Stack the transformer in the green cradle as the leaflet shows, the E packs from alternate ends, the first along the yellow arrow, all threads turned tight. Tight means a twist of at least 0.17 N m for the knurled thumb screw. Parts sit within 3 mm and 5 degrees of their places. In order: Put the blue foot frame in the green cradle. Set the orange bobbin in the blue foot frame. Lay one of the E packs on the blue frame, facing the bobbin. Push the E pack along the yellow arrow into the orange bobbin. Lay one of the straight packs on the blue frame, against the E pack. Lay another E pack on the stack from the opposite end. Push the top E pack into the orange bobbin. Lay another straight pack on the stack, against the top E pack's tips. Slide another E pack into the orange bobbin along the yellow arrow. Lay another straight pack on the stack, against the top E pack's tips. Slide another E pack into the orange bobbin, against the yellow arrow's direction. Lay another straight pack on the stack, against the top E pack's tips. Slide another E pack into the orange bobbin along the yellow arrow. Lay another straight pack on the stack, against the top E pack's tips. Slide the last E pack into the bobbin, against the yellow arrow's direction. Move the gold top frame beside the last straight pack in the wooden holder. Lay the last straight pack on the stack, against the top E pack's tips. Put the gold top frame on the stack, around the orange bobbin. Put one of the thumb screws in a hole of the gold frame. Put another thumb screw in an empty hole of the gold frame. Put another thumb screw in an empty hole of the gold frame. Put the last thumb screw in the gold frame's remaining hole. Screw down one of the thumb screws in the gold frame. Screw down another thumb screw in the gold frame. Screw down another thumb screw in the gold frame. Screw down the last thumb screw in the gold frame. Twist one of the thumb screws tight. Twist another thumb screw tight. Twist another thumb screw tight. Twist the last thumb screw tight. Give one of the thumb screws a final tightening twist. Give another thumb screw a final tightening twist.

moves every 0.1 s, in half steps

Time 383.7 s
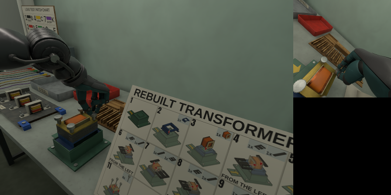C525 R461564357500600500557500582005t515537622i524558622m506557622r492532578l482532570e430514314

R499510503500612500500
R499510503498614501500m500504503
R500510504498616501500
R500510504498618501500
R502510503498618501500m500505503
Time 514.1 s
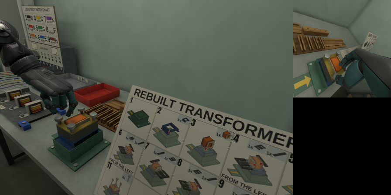C525 R439563349500600499600500506030t514525621i524570623m507570623r491532579l482532570e398513322

R484528493500474500500
R497522499501492502500
R503512501
R503504501
hold
hold
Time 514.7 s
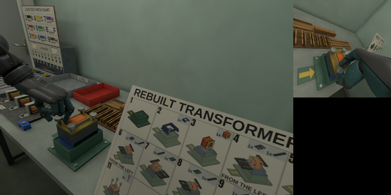C525 R436568348500600500598500518030t514525621i524570623m507570623r491532579l482532570e396516318

hold
Rt501502500i500496500m500497500
Rt501504500i500495500m500495500
Ri500494500
Rt500503500i500494499m500495500
Rt500503500i500494499m500495500
Ri500494499m500495500
Rt500503500i500501500m500495500
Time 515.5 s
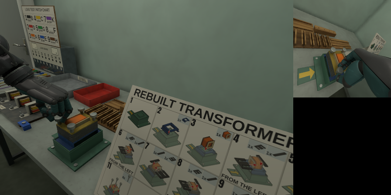C525 R437568348500600500598500518017t515530622i524563623m507562623r491532579l482532570e396517318

Rt500503500m499500500
Rt500499500i499500500m500499499
Rt501508497i499494499m499494497r500499498l500500499
Rt502518493i498488497m500488495r500499496l501499497
Rt503525489i498485496m499485494l502499496
R501500502500512500500r500499496l502499496
R501500502498538501500r500499496l502500496
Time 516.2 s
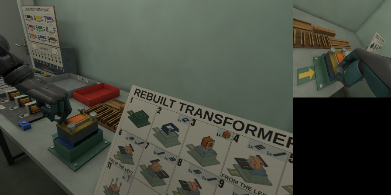C525 R437568348500600500599500514013t515533621i524562623m506560623r491531575l483531566e396517319

R501502502498558501500r500499496l501499496
R502502503500564500500r500499496l501499496
R502502503500564500500t507523490r500499496l500499496
R503502505498562501500r500499496
R505502504499562503500t510523490m500486493r500499496
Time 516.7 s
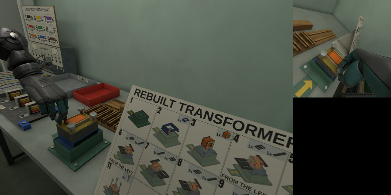C525 R437568349500600500590500457012t510534621i524560622m506561623r491529570l484530560e398517335

R505502504501564502500r500499496l500501499
R507504503498564501500t513524490i498490497r500500496l500501499
R507504503498564501500
R504502502498552501500t516524489m498484492r500500496l500501499
R504502502501526502500
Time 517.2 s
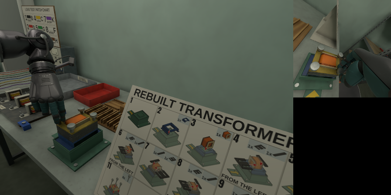C525 R437568349500600499553500415011t507534620i524558622m507561623r492529566l483531557e407517349

R504502502501508502500t518524489r500500497
hold
Rt520524489i497490497m501486493r500501498
Rt512514496i498494499m501492497r500500499
Rt501501500i500499500m500499500r500500501
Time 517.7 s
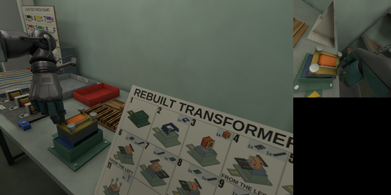C525 R437568349500600500550500414011t507534620i525559622m505561623r492529564l483531556e408517349

Rt499500500i500501500m499500500
Rt500499500i500501500m499501500
Rr500500499
Rt502499500i500501500m500501500r500500499
Rt502496499i501508500m500504499
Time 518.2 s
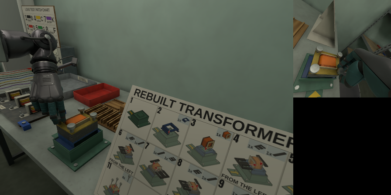C525 R437568349499600500550500413015t506532620i525561622m504563623r492528565l483531557e408517349

R503502501t506492500i501513500m501508499r500500503l500499505
Rt508492501i499509500m502508499l500499507
Rt507495502i498503500m502504500r500502509l500500506
R500498500500490500500t504499501l500500507
R499496498500468500500t502501501r500501505l500502508
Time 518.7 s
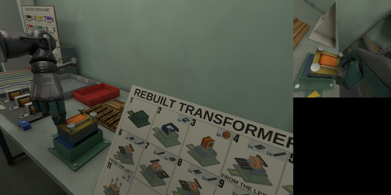C525 R437568349499600500556500417031t514524622i524570623m506570622r492530574l483530565e408517349

R499494498500442500500r499501505
R501494497500416500500r499501503l500501503
R501496497500398500500l500501502
R498500497502392499500l500501502
R501502497502404499500
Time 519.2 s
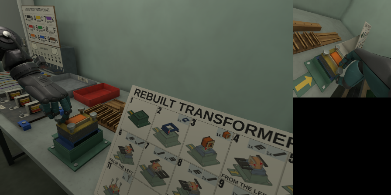C525 R436567349499600499599501488030t515525622i524570623m506570622r491531578l482532570e397516329

R501504497502426499500
R502504499502454499500
R500502500503480501500
hold
R503502501
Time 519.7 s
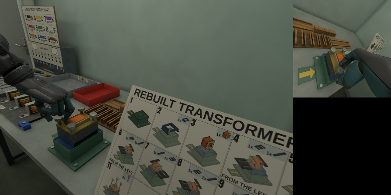C525 R436568348500600500598500518029t515525622i524570623m506570622r491531578l482532570e397516318

R503502501500500500500
Rt500503500i500499500m500498501
Rt500505500i500497500m500497501
Rt500505500m500496500
Rt500505500i500497500m500495500
Rt500504500i500497500m500495500
Rt500504500i500497500m500495500
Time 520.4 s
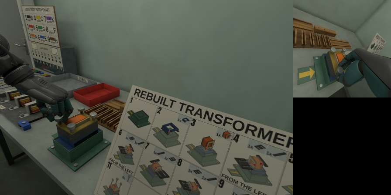C525 R436568348500600500598500518019t515531622i524566623m506564623r491531578l482532570e397516318

Rt500499500i500497500m500495500
Rt500499500i500496500m500495500
Rm500500499
Rt501510497m500495498r500500498l501500500
Rt502520493i499493498m500491496r500499496l501499497
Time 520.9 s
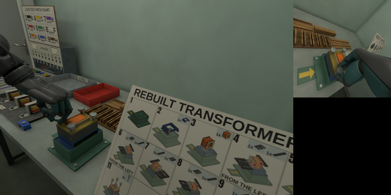C525 R437568348500600500598500518015t515532622i524563623m506561623r491531578l482532570e397516318

Rt502522491i498491497m499489495l502499496
R501500502500512500500t502518493m499490496r500499496
R503500501500538500500t502518493r500499496l502500496
R504500502500556500500i499491498m500490496r500499496l501499496
R503502505498562501500r500499496l501499496
